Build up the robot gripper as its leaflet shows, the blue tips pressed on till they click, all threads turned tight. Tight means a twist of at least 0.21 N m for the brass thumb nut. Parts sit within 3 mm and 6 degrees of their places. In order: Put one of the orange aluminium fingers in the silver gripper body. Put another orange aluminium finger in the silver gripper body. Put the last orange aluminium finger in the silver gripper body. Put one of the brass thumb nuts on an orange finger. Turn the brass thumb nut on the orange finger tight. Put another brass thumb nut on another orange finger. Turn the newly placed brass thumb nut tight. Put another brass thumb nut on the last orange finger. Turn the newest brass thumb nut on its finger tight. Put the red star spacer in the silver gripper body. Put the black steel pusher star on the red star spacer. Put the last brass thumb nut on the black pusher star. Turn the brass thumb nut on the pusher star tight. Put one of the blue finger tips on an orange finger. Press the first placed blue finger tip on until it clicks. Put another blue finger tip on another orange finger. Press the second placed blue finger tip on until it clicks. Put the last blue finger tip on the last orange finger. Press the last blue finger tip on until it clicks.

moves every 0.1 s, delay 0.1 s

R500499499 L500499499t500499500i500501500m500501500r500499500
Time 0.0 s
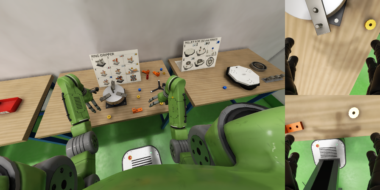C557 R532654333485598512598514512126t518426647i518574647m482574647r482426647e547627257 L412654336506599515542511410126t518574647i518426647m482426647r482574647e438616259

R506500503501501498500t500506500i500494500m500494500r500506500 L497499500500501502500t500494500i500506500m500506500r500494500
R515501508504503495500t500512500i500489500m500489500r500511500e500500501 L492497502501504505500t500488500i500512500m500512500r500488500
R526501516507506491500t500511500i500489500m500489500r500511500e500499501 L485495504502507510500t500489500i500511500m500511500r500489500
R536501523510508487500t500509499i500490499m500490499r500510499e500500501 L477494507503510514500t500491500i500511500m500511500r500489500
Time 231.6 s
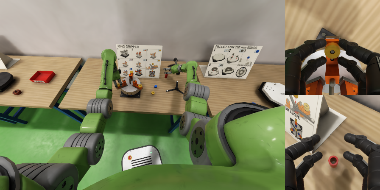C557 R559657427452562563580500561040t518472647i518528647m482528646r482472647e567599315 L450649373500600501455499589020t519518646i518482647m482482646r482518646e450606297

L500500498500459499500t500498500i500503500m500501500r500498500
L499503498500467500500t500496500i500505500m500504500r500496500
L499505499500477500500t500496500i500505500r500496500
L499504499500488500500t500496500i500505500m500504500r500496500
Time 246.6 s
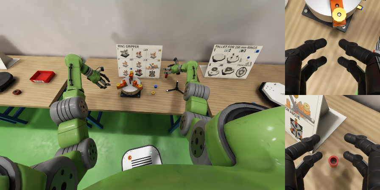C557 R559657427452562563580500561040t518472647i518528647m482528646r482472647e567599316 L430644369543589517535501406019t518518647i518482647m482482647r482518646e430588287

L487503495504483492500
L487503496505483493500
L487503495505484493500
L488502495505484493500
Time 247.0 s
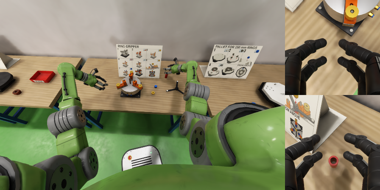C557 R559657427452562563580500561040t518472647i518528647m482528646r482472647e567599316 L424645368546582534557501418019t518518647i518482647m482482647r482518646e428593278

L488502495505483493500
L488502496506483494500
L488503496507484495500
L488503495507484495500
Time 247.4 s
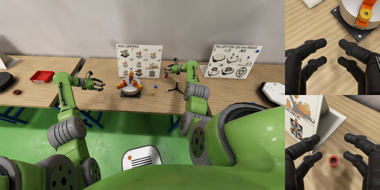C557 R559657427452562563580500561040t518472647i518528647m482528646r482472647e567599316 L419646368544575549574501433019t518518647i518482647m482482647r482518646e429598269

L488503495506484495500
L490502496506485496500
L492502497505489497500
L494501497504492497500
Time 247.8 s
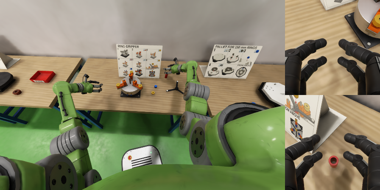C557 R559657427452562563580500561040t518472647i518528647m482528646r482472647e567599316 L414647367535567565588501452019t518518647i518482647m482482647r482518646e433603260

hold
hold
hold
L500500499
R500500498e500495503 Le500495501
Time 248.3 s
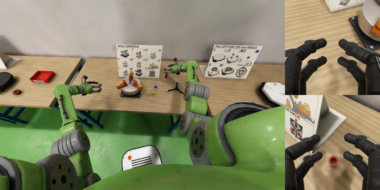C557 R559657427452562563580500561040t518472647i518528647m482528646r482472647e567599316 L413647367532564570591500458019t518518647i518482647m482482647r482518646e434605257

R500508498
R501516498500501500500
R501520497
R501516498500501499500t500503500i500497500m500498500r500504500
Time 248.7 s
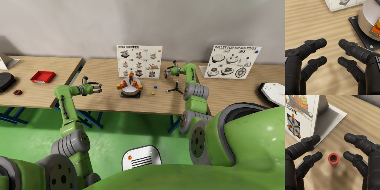C557 R560663427452562563580500560040t518472647i518528647m482528646r482472647e567601317 L413649367532564570591500458019t518518647i518482647m482482647r482518646e434605257

R500514498t500509500i500491500m500492500r500509500
R499512498t500509500m500491500
R499506498t500508498i500487497m500487497r500513496
R500501498t500502500i500498500m500499500r500503499
